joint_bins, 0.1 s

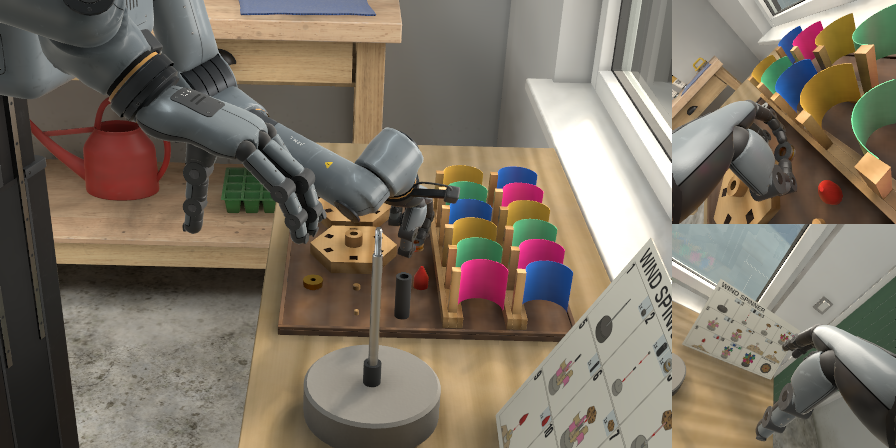R joints 53 123 -59 134 -108 30 -131, 466 -295 379, 22 1 -98, 97 6 22, 96, tips 17 -13 122, 29 106 123, 6 107 125, -18 107 121. L joints 3 12 -24 87 -22 -103 116, 455 299 42, 0 2 -100, 8 -100 -3, 11, tips 17 -27 108, 25 -63 109, 6 -45 64, -14 -42 57. Torso joints 780. Base. Camera 828 -1047 812, -31 83 -47, 93 36 2

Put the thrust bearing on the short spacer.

128 128 128 128 128 128 128 255 128 128 128 128 128 128 128 128 128 128 128 128 126 130 125 140 126 125 117 0 128 128 128 128 128 128 128 128 128 128 128 128 128 128 128 128
